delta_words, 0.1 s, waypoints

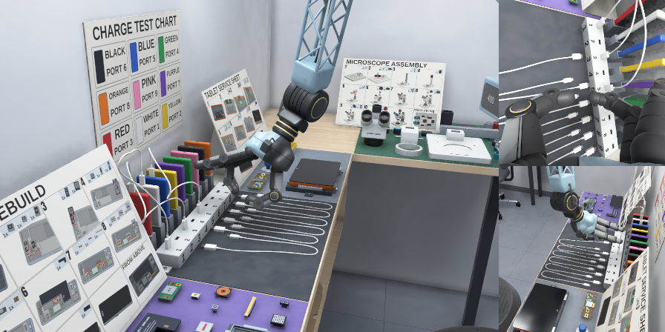R -17 481 1039, -55 80 -24, -80 -42 43, 21, tips 0 -24 158, 30 123 159, 0 21 160, -30 123 158. Base. Camera 574, 0 36 93, 100 -1 0

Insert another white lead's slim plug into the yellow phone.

R right 4 near 6 tipaway 8 ccw 16 tipright 2 close 1t500500500i500503497m500500500r500502498 B500500500
